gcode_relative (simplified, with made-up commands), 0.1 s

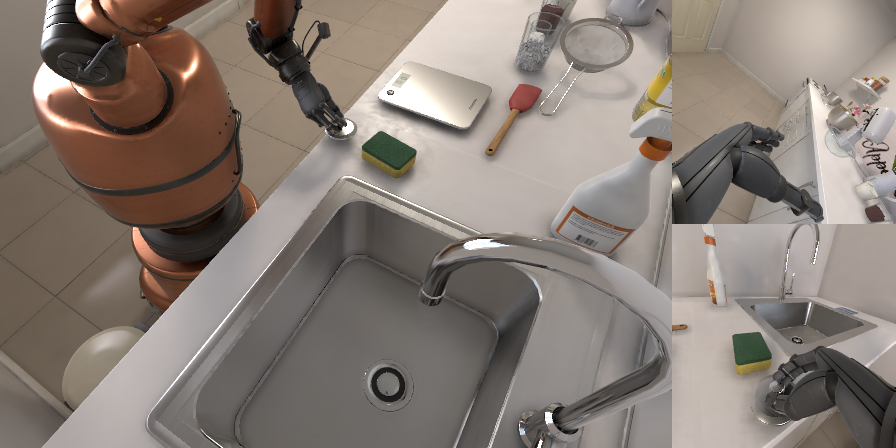R 417 -192 947, 63 -13 -77, -20 -98 0, 15, tips 12 26 104, 20 54 105, 5 54 105, -8 34 49. L 475 365 1104, 92 -38 -12, -33 -89 33, 81, tips 13 10 103, 18 -89 104, 3 -89 105, -11 -90 102. Camera 265 -844 1506, 12 58 -81, 97 -23 -2

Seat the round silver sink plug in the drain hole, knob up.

T1 G91 G1 X-0.7 Y-3.2 Z8.1 A0.0 B0.0 C0.0 S0.7
